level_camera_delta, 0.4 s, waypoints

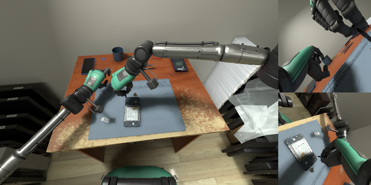R -64 411 309, 5 97 23, -93 13 -35, 1, tips 13 35 124, 21 50 123, 4 52 123, -9 33 67, -19 34 62. L -160 434 427, 24 63 74, -37 76 -53, 11, tips 17 -29 106, 18 -65 108, 7 -44 74, -10 -40 66, -21 -39 60. Base. Head 0 44. Camera 1259, 0 80 60, 100 0 0

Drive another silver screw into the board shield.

R502500500500401500499t499503499i500499500m500498499r500499501l500500500 L500500500500500500501t500501500i500500500m500500500r500500500l500500500 B500500500 E500500
